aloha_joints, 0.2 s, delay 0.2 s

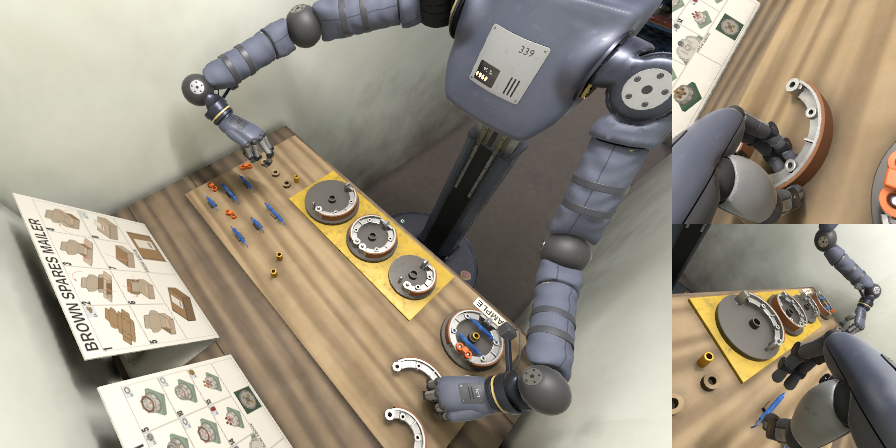R joints 64 48 -72 46 123 -98 -125, 524 -369 143, 2 24 -97, -44 87 20, 31, tips 15 24 124, 24 70 125, 7 70 126, -10 40 66, -21 39 59. L joints 21 17 14 74 42 -79 -61, 561 346 29, 0 0 -100, -75 66 0, 18, tips 15 -29 124, 24 -63 125, 6 -61 125, -10 -40 64, -21 -39 58. Torso joints 786. Base. Camera 806 239 800, -39 -40 -83, -75 66 3
[0.362, 0.298, 0.248, 1.284, 0.738, -1.378, -1.058, 0.19, 0.015, -0.029, 0.124, 0.024, -0.063, 0.125, 0.006, -0.061, 0.125, -0.010, -0.040, 0.064, -0.021, -0.039, 0.058, 1.110, 0.846, -1.253, 0.804, 2.155, -1.715, -2.175, 0.33, 0.015, 0.024, 0.124, 0.024, 0.070, 0.125, 0.007, 0.070, 0.126, -0.010, 0.040, 0.066, -0.021, 0.039, 0.059, 0.786, 0.000, 0.000, 0.000]

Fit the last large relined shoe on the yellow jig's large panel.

[0.379, 0.301, 0.242, 1.363, 0.717, -1.434, -0.967, 0.03, 0.017, -0.051, 0.117, 0.022, -0.053, 0.122, 0.005, -0.050, 0.120, -0.010, -0.040, 0.060, -0.020, -0.040, 0.054, 1.110, 0.847, -1.253, 0.804, 2.156, -1.715, -2.176, 0.33, 0.015, 0.023, 0.124, 0.024, 0.070, 0.125, 0.007, 0.070, 0.126, -0.010, 0.040, 0.066, -0.021, 0.039, 0.059, 0.786, 0.000, 0.000, 0.000]
